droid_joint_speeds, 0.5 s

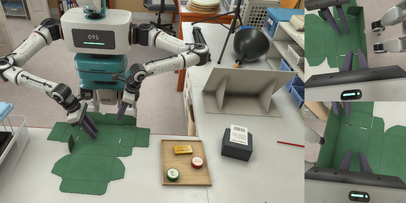R joints 76 24 -90 95 86 -62 -23, 438 37 25, -2 42 -91, 100 4 -1, 29. L joints 89 59 -94 123 95 -68 -25, 380 149 92, 2 -34 -94, -100 -4 -1, 20. Torso joints 322. Base. Camera 1235 323 871, -78 -2 -62, -5 100 4

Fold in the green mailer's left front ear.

[-0.04, -0.02, -0.05, -0.06, -0.02, 0.06, -0.04, 0.77, -0.06, 0.47, -0.08, 0.49, -0.21, -0.07, 0.05, 0.94, 0.001, 0.000, 0.000, 0.000]
